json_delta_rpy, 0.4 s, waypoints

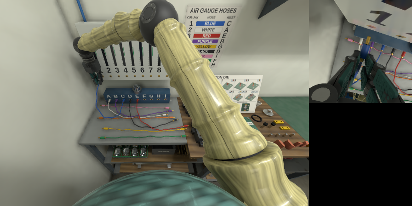R 849 233 1135, 8 -2 -100, -18 -98 0, 14. Base. Camera 131 -16 1563, 70 -14 -70, -19 -98 0

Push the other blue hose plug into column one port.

{"arm": {"position": {"x": 10.8, "y": 0.6, "z": 1.9}, "rotation": {"roll": 0.1, "pitch": 0.5, "yaw": 0.0}, "grip": 0.00}, "base": {"forward": 0.1, "left": 0.0, "turn_left": 0.0}}
